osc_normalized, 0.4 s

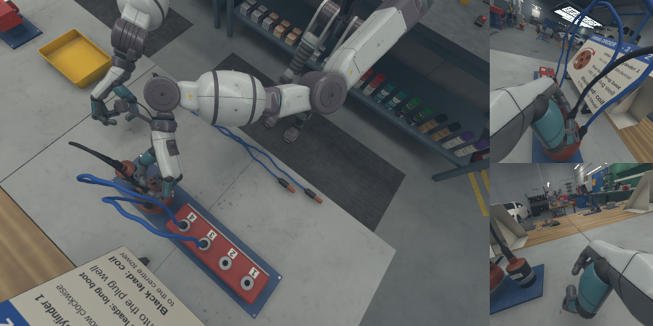R 937 -268 60, 33 58 -74, 87 -49 0, 13, tips 25 34 133, 26 82 135, 9 54 92. L 1035 -9 131, 77 -8 -63, -8 -100 2, 3, tips 25 -41 133, 27 -73 135, 9 -56 78. Base. Camera 994 231 719, -31 -16 -94, -64 77 8

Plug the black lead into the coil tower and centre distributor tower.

[0.000, 0.000, 0.000, 0.000, 0.000, 0.000, 0.78, 0.000, 0.000, 0.000, 0.000, 0.000, 0.000, 0.000, 0.000, 0.000, -0.001, -0.002, -0.033, 0.000, 0.000, 0.000, 1.00, 0.010, -0.069, -0.044, 0.016, 0.063, -0.044, 0.000, 0.007, 0.006, 0.000, 0.000, 0.000]
